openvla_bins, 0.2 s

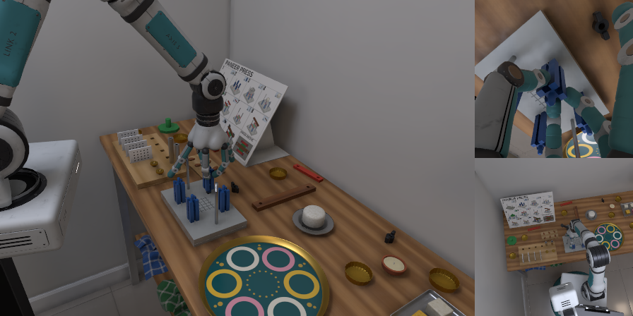R -79 37 945, -3 86 51, 52 45 -73, 21, tips 0 -20 146, 89 -29 145, 11 15 146, -11 14 146, -98 -32 141. Base. Camera 1416, 3 -87 -49

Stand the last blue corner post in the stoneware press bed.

128 132 130 128 128 128 10 128 128 128 128 128 128 128 128 128 128 128 128 128 128 128 128 128 128
